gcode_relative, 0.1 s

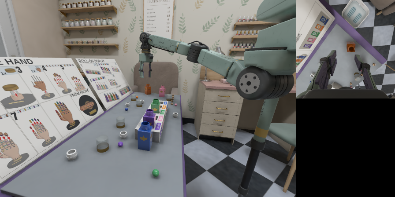R 727 -429 156, 0 0 -100, -76 -65 0, 52. Base. Camera 497 505 263, 21 -94 -28, -97 -22 1

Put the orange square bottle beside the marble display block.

G91 G1 X-3.2 Y-5.2 Z-9.7
